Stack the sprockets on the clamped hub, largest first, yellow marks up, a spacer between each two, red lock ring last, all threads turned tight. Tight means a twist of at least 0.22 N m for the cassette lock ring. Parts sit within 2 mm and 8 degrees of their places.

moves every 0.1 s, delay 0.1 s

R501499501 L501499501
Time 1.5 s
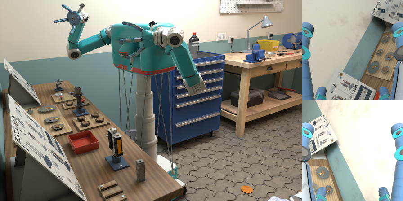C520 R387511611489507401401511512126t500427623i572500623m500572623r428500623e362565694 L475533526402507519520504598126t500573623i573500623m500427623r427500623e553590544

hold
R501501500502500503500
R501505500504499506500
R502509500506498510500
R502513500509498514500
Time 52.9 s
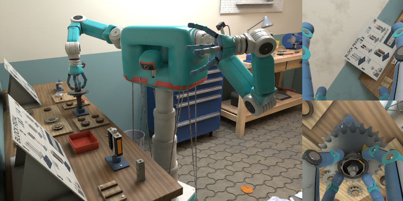C520 R398599580500600498551499414042t500474623i527500624m500529623r472500623e391519648 L534533444400507498498504600126t500573623i573500623m500427623r427500623e607589479

R500509500
R501507501
hold
hold
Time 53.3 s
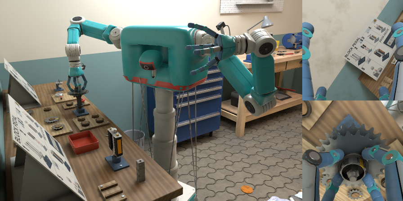C520 R398602580500600498551498414042t500474623i527500623m500529623r472500623e390520647 L534533444400507498498503600126t500573623i573500623m500427623r427500623e607589479

hold
R500499500500498500500t500502500i498500499m499497499r503500499
R500499500500497500500t500501500i499500500m500499500r501500500
R500499500500496500500t500499500i501500500m500501500r499500500
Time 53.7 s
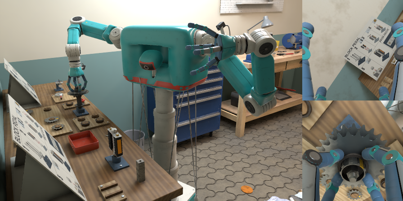C520 R398602580500600498553499415042t500474624i527500623m500530623r472500623e390520647 L534533444400507498498504600126t500573623i573500623m500427623r427500623e607589479

R500496500500496500500t500498500i502500500m500502500r498500500
R500485501500499500500t500496500i504500500m500503500r496500500
R497474500500500500500t500496500i505500500m500505500r495500500
R479472498500493500500t500488500i512500500m500511500r489500500
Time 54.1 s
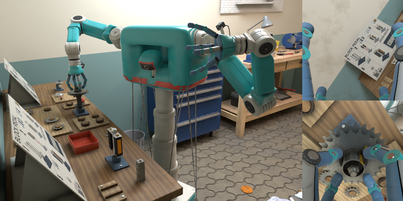C520 R397597580500600498555499417049t500470624i530500624m500533624r468500624e392517648 L534533444400507498498503600126t500573623i573500623m500427623r427500623e607589479

R458478496500485501500t500481500i519500500m500518500r482500500
R443492494500480500500t500476499i524500499m500524499r477500499
R437505493501477500500t500480499i521500499m500519499r480500499
R436517494501476500500
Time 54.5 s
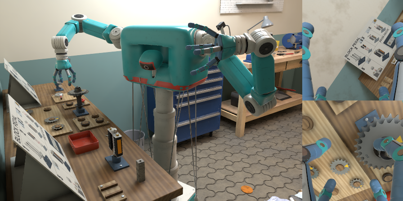C520 R375593577501600498576498435096t500446623i553500623m500555624r446500624e390519646 L534533444400507498498504600126t500573623i573500623m500427623r427500623e607589479

R438524495501476501500
R439529496501476501500t500498500r498500500e484527474
R439530495501476501500i501500500e485530471
R440528494501477502500e486531467
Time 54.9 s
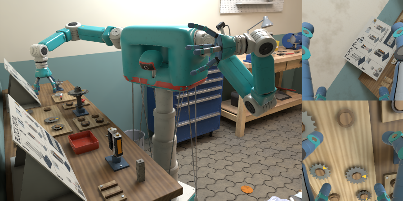C520 R349604575501600499594499465106t500440623i560500623m500560623r440500623e383532635 L534533444400507498498503600126t500573623i573500623m500427623r427500623e607589478

R442528496501478501500
R448528496500479501500
R456528496500481501500
R467527497501486502500
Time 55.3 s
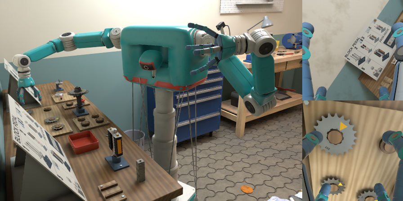C520 R326616572501600499600498494106t500440623i560500623m500560623r440500623e379545618 L534533444400507498498503600126t500573623i573500623m500427623r427500623e607589478

R481527499
R492521500
R498510501
hold
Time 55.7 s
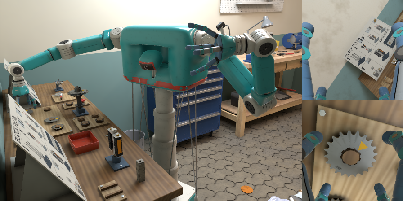C520 R321625572500600500600500500106t500440623i560500623m500560623r440500623e380552609 L534533443400507498498503600126t500573623i573500623m500427623r427500623e607589478

hold
R500506499500499500500t500505500i495500500m500495500r504500500
R500514499t500506500i494500500m500494500r505500500
R500515499m500494500r505500500
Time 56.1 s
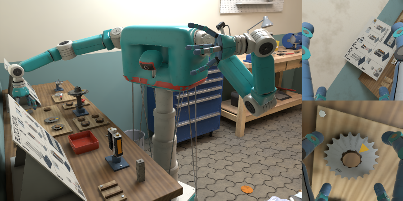C520 R321628572500600500600500501099t500444623i556500623m500556623r443500623e380554607 L534533444400507498498504600126t500573623i573500623m500427623r427500623e607589478

R500510500i494500500m500494500r505500500
R500505500i494500500m500494500r505500500
Rt500502500i494500500m500494500r505500500
Rt500503500i494500500m500494500r505500500
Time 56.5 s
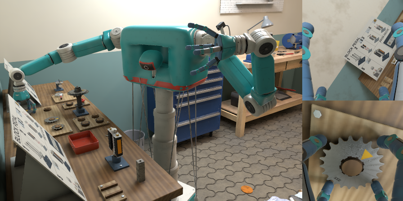C520 R321632572500600500600500501090t500446623i550500623m500550623r449500623e381556605 L534533443400507498498503600126t500573623i573500623m500427623r427500623e607589478

Rt500504500i494500500m500494500r505500500
Rt500504500i499500500m500499500r501500500
Rt500504500
Rt500501500i495500500m500495500r505500500
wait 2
R502487500i496500500
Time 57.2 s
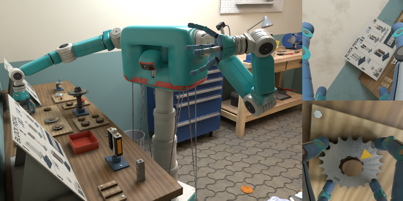C520 R321632571500600500600500501085t500449623i548500623m500547623r450500623e381556606 L534533443400507498498503600126t500573623i573500623m500427623r427500623e607589478

R505476500500501500500t500502500m500496500r504500500
R515470502500506500500
R528470503500511500500
R538470505499515500500e501469543
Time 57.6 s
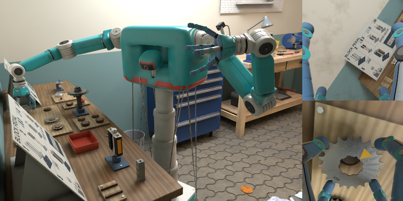C520 R325622572500600500600500495084t500449623i548500623m500547623r450500623e380548618 L534533443400507498498503600126t500573623i573500623m500427623r427500623e607589478

R546469505499519500500
R552468505500521500500
R554468506500522499500
R554468506499522499500
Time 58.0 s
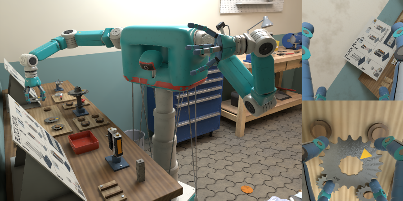C520 R345609574499600500595501468084t500449623i548500623m500547623r450500623e383534634 L534533443400507498498503600126t500573623i573500623m500427623r427500623e607589478

R554467505499523499500
R554467505500523499500
R556469505500522499500
R558475505500522499500
